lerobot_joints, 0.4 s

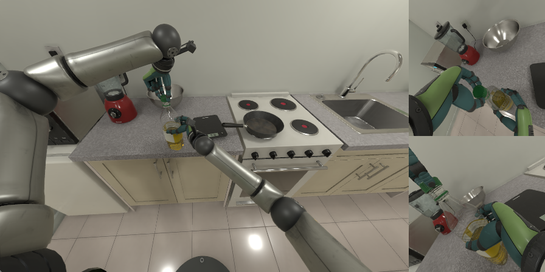R joints 49 -3 -62 79 3 -30 113, 592 278 142, 11 95 -28, 99 -8 10, 66, tips 15 3 125, 21 85 126, 4 84 125, -13 82 121, -27 83 109. L joints 108 43 -90 92 67 -111 100, 590 292 288, 0 -1 -100, -51 -86 1, 29, tips 15 -22 125, 24 -67 126, 6 -66 125, -10 -43 56, -22 -42 51. Camera 131 19 547, 71 17 -68, 23 -97 0
{"right_j1.pos": 48.6, "right_j2.pos": -2.9, "right_j3.pos": -62.2, "right_j4.pos": 78.7, "right_j5.pos": 3.1, "right_j6.pos": -29.8, "right_j7.pos": 113.4, "right_grip.pos": 69, "right_thumb_x.pos": 14.5, "right_thumb_y.pos": 3.5, "right_thumb_z.pos": 124.9, "right_index_x.pos": 21.0, "right_index_y.pos": 85.2, "right_index_z.pos": 125.5, "right_middle_x.pos": 4.0, "right_middle_y.pos": 84.1, "right_middle_z.pos": 125.4, "right_ring_x.pos": -12.8, "right_ring_y.pos": 81.5, "right_ring_z.pos": 121.2, "right_little_x.pos": -27.3, "right_little_y.pos": 83.4, "right_little_z.pos": 109.2, "left_j1.pos": 108.1, "left_j2.pos": 43.0, "left_j3.pos": -90.2, "left_j4.pos": 92.4, "left_j5.pos": 67.3, "left_j6.pos": -111.1, "left_j7.pos": 99.9, "left_grip.pos": 30, "left_thumb_x.pos": 15.0, "left_thumb_y.pos": -22.2, "left_thumb_z.pos": 124.5, "left_index_x.pos": 23.5, "left_index_y.pos": -66.6, "left_index_z.pos": 125.8, "left_middle_x.pos": 6.1, "left_middle_y.pos": -66.0, "left_middle_z.pos": 124.8, "left_ring_x.pos": -10.1, "left_ring_y.pos": -42.7, "left_ring_z.pos": 55.9, "left_little_x.pos": -21.8, "left_little_y.pos": -41.6, "left_little_z.pos": 51.2}

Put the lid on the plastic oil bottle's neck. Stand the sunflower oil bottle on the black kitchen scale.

{"right_j1.pos": 48.6, "right_j2.pos": -2.9, "right_j3.pos": -62.2, "right_j4.pos": 78.8, "right_j5.pos": 3.1, "right_j6.pos": -29.8, "right_j7.pos": 113.4, "right_grip.pos": 54, "right_thumb_x.pos": 16.7, "right_thumb_y.pos": 21.7, "right_thumb_z.pos": 124.8, "right_index_x.pos": 21.1, "right_index_y.pos": 74.6, "right_index_z.pos": 125.1, "right_middle_x.pos": 4.1, "right_middle_y.pos": 80.2, "right_middle_z.pos": 124.9, "right_ring_x.pos": -12.6, "right_ring_y.pos": 78.9, "right_ring_z.pos": 121.3, "right_little_x.pos": -27.3, "right_little_y.pos": 83.1, "right_little_z.pos": 109.2, "left_j1.pos": 110.3, "left_j2.pos": 43.3, "left_j3.pos": -94.9, "left_j4.pos": 93.4, "left_j5.pos": 69.4, "left_j6.pos": -108.3, "left_j7.pos": 101.6, "left_grip.pos": 14, "left_thumb_x.pos": 16.0, "left_thumb_y.pos": -38.7, "left_thumb_z.pos": 120.5, "left_index_x.pos": 22.6, "left_index_y.pos": -57.1, "left_index_z.pos": 122.7, "left_middle_x.pos": 6.0, "left_middle_y.pos": -60.5, "left_middle_z.pos": 122.8, "left_ring_x.pos": -10.1, "left_ring_y.pos": -42.4, "left_ring_z.pos": 56.0, "left_little_x.pos": -21.3, "left_little_y.pos": -41.4, "left_little_z.pos": 51.4}
